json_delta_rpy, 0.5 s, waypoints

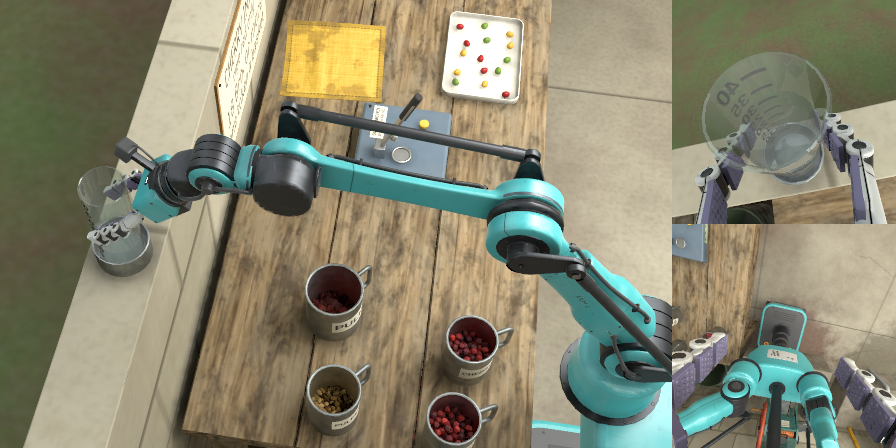R 426 66 1560, 0 0 -100, 0 -100 0, 116. L 51 1018 1365, 1 72 -69, 100 -2 -1, 70. Camera -671 578 2613, 52 6 -85, 15 -99 2

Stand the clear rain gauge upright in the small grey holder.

{"right": {"position": {"x": 0.0, "y": -0.7, "z": 0.0}, "rotation": {"roll": 0.1, "pitch": -0.1, "yaw": 0.0}}, "left": {"position": {"x": -0.2, "y": -0.3, "z": -10.4}, "rotation": {"roll": -0.1, "pitch": 0.0, "yaw": 0.0}, "grip": 0.55}}
